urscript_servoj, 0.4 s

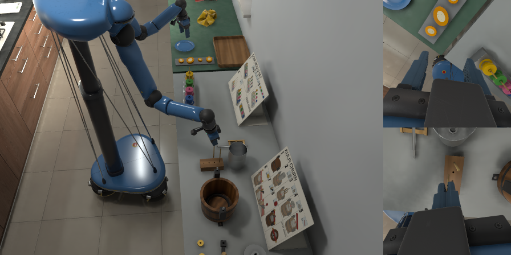R joints 53 16 87 10 -94 -49, 402 -583 204, 22 -1 -97, -6 -100 0, 4. L joints 10 25 90 0 -108 0, 590 306 295, 12 2 -99, 18 -98 0, 63. Torso joints 843. Base. Camera -139 -1566 1587, 25 61 -75, 92 -38 0
servoj([0.9287, 0.2818, 1.5102, 0.1733, -1.6425, -0.8482]) # right
rq_move(244) # right
servoj([0.1760, 0.4399, 1.5724, -0.0025, -1.8905, 0.0017]) # left
rq_move(83) # left
set_torso([0.843])
set_base([0.000, 0.000, 0.0000])

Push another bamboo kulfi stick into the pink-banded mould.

servoj([0.7740, 0.1485, 1.8038, 0.1628, -1.7927, -0.7577]) # right
rq_move(255) # right
servoj([0.1756, 0.4395, 1.5739, -0.0022, -1.8914, 0.0022]) # left
set_base([0.000, 0.000, -0.0001])
